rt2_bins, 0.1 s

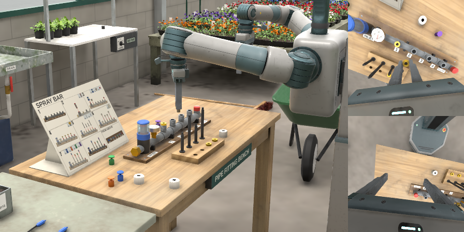R 441 -282 268, 0 0 -100, 0 100 0, 128. L 606 80 162, -2 0 -100, 50 -87 -1, 23. Base. Camera -354 2110 842, 41 -86 -31, -90 -44 0

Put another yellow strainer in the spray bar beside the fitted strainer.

0 128 128 128 128 128 128 0 132 125 124 128 128 128 255 128 128 128
